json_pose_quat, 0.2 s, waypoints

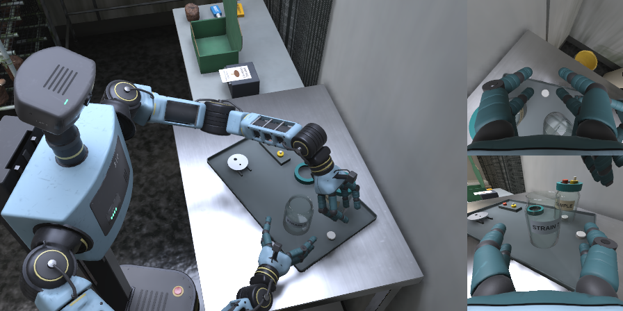R 546 52 73, 34 92 -17, 94 -35 0, 112, tips 19 -66 131, 19 66 131, -19 66 131, -19 -66 131. L 681 92 160, 53 -37 -77, -57 -82 0, 38, tips 19 27 131, 19 -27 131, -19 -27 131, -19 26 131. Base. Camera 482 -522 1118, -9 62 -78, 99 13 -1
{"right": {"position": [0.546, 0.052, 0.073], "rotation": [0.368, -0.628, -0.437, -0.528], "gripper": 0.112, "thumb": [0.019, -0.066, 0.131], "index": [0.019, 0.066, 0.131], "middle": [-0.019, 0.066, 0.131], "ring": [-0.019, -0.066, 0.131]}, "left": {"position": [0.681, 0.092, 0.160], "rotation": [0.103, 0.897, -0.281, 0.327], "gripper": 0.038, "thumb": [0.019, 0.027, 0.131], "index": [0.019, -0.027, 0.131], "middle": [-0.019, -0.027, 0.131], "ring": [-0.019, 0.026, 0.131]}, "base": [0.000, 0.000, 0.000]}

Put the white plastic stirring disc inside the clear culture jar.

{"right": {"position": [0.551, 0.070, 0.070], "rotation": [0.368, -0.628, -0.438, -0.528], "gripper": 0.102, "thumb": [0.019, -0.060, 0.132], "index": [0.019, 0.059, 0.133], "middle": [-0.019, 0.059, 0.133], "ring": [-0.019, -0.059, 0.133]}, "left": {"position": [0.681, 0.092, 0.161], "ring": [-0.019, 0.027, 0.131]}}
